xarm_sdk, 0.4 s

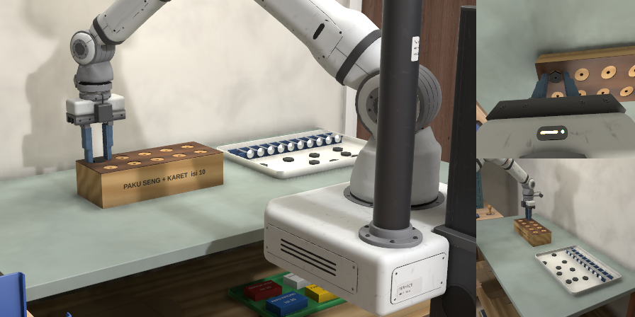R 644 255 87, 0 0 -100, -1 -100 0, 31. Base. Camera -813 948 506, 78 -56 -26, -58 -81 0
arm.set_servo_cartesian([644.2, 255.4, 86.6, 179.9, 0.2, -0.4])
arm.set_gripper_position(241)
base.move(0.0, 0.0, 0.0)

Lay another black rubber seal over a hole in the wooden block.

arm.set_servo_cartesian([642.6, 236.6, 109.6, 179.9, 0.3, -1.9])
base.move(0.2, 0.0, 0.0)
